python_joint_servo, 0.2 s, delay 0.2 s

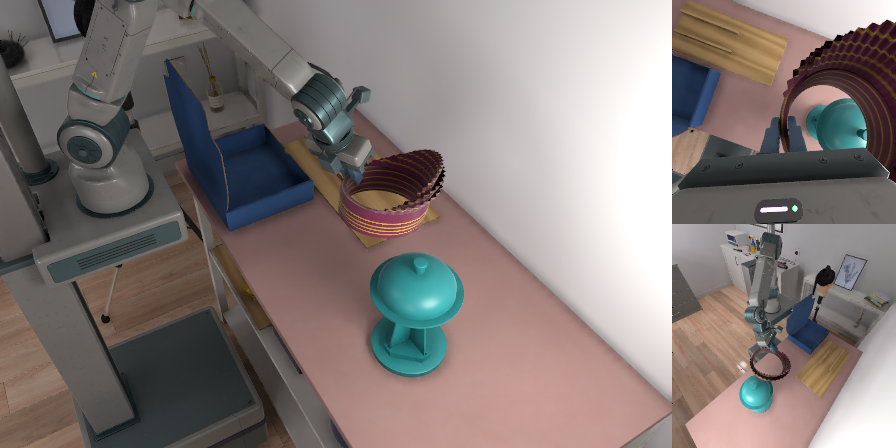R joints 31 22 -22 103 -143 -55 -100, 459 -336 355, 36 13 -92, 45 -89 5, 11. Torso joints 612. Base. Camera 13 -1092 1097, 34 62 -70, 88 -48 0
arm.servo_j([0.549, 0.389, -0.382, 1.790, -2.496, -0.954, -1.742])
arm.gripper.move(0.011)
torso.move(0.612)
base.move(0.000, 0.000, 0.000)

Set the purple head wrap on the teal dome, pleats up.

arm.servo_j([0.799, 0.620, -0.338, 1.389, -2.477, -1.350, -2.040])
arm.gripper.move(0.009)
